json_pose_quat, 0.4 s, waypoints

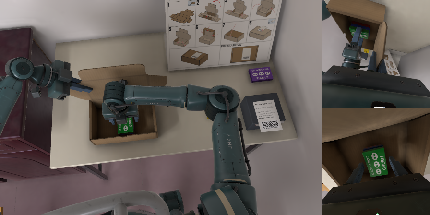R 461 -55 836, 0 1 -100, -18 -98 -1, 73. L 561 28 950, -13 -69 -71, 98 -19 0, 3. Base. Camera 116 -96 1709, 37 -10 -92, -30 -95 -1
{"right": {"position": [0.461, -0.055, 0.836], "rotation": [0.004, -0.996, 0.092, 0.002], "gripper": 0.073}, "left": {"position": [0.561, 0.028, 0.950], "rotation": [0.244, 0.713, 0.589, -0.292], "gripper": 0.003}, "base": [0.000, 0.000, 0.000]}

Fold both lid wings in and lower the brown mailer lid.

{"right": {"position": [0.454, -0.090, 0.905], "rotation": [0.060, -0.982, 0.177, 0.010], "gripper": 0.056}, "left": {"position": [0.561, 0.029, 0.944], "rotation": [0.243, 0.712, 0.589, -0.294], "gripper": 0.000}}
